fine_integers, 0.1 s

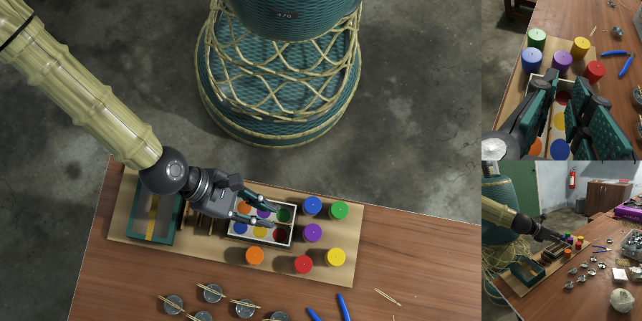R 645 17 102, 11 79 -60, 99 -14 0, 20. Camera 823 3 1236, -24 -4 -97, -16 99 0
64503,1737,10166,-18031,-15629,-8979,1958

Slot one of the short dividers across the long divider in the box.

64289,702,10162,-19482,-14344,-9685,2657
